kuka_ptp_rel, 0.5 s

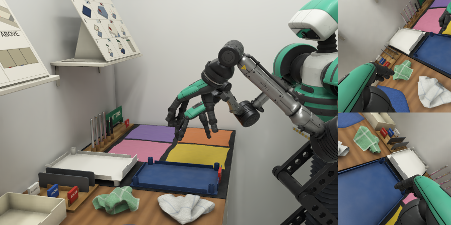R joints 39 19 -37 116 15 -99 38, 495 -62 147, 1 -1 -100, 100 9 1, 96, tips 15 -12 123, 21 102 125, 4 106 125, -12 107 122, -27 101 104. L joints 61 45 -18 90 72 -96 -17, 555 288 299, -1 -1 -100, -76 64 0, 96, tips 15 12 123, 21 -106 124, 4 -106 125, -13 -107 122, -28 -104 102. Torso joints 269. Base. Camera 709 1147 556, -10 -96 -25, -99 10 0

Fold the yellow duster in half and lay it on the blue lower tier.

R: PTP_REL {A1 -0.13, A2 0.11, A3 -0.02, A4 0.63, A5 -0.09, A6 -0.32, A7 0.15}
L: PTP_REL {A1 -0.34, A2 0.33, A3 0.34, A4 0.75, A5 0.24, A6 -0.10, A7 0.30}
SET_base({forward 65.6, left -0.6, turn_left -2.38})
